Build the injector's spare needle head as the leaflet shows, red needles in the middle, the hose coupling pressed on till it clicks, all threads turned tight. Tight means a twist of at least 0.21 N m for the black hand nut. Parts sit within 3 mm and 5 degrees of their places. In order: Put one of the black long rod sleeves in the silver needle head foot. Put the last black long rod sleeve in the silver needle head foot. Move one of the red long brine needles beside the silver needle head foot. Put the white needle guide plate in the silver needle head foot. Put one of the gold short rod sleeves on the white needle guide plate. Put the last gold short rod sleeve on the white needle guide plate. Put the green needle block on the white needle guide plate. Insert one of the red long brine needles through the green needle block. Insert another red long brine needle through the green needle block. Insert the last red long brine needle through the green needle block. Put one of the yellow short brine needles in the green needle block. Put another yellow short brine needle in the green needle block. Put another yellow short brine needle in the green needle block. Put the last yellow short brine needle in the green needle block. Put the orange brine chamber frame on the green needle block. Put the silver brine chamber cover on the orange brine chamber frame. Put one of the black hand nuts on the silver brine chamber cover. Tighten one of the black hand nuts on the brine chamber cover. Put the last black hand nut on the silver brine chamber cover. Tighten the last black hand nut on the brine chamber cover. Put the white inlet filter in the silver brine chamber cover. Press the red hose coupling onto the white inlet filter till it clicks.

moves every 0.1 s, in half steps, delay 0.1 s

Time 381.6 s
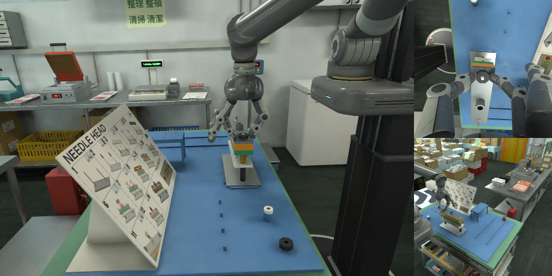C520 R525566440500600501400500496030t500471676i530597676m500524678r470595676e604453399

Ri500508496m500503500r500509496
Ri500515491r500517491
R500500500500494500500i500515491m500502500r500517490
R500500500500484500500i500513491r500516489
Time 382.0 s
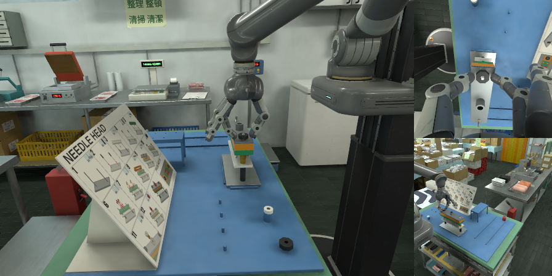C520 R525566440500600501400500496035t500470676i530607670m500527678r470607670e604453399

R500500500500466500500i500511492r500514489e500502500
R500500500500448500500i500508493r500511492
R500500500500428500500i500508493
R500500500499412498500r500503498e498494504
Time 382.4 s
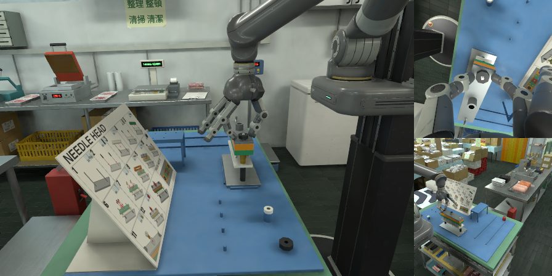C520 R525566440500600501406500465036t500470676i530620661m500528678r470623658e604453399

R500500500499406498500
R502500499500404500500
R502500499500402500500e503492505
R502500499500404500500
